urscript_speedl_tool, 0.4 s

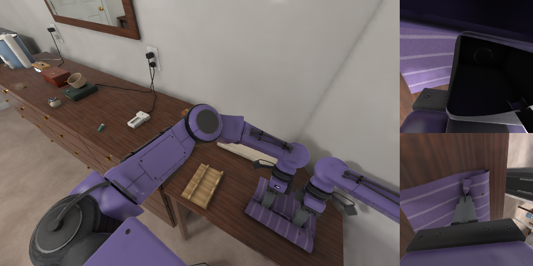R 336 613 184, -24 89 -38, -48 -45 -75, 2. L 245 611 244, -25 89 -37, -50 -45 -74, 2. Base. Camera 631, 0 71 71, 100 0 0

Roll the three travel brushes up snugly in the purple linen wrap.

speedl(in_tool([0.000, 0.028, 0.015, -0.08, 0.00, 0.00]), a=5) # right
rq_move(255) # right
speedl(in_tool([0.000, 0.029, 0.016, -0.08, 0.00, 0.00]), a=5) # left
rq_move(255) # left
set_base([0.000, 0.000, 0.000])
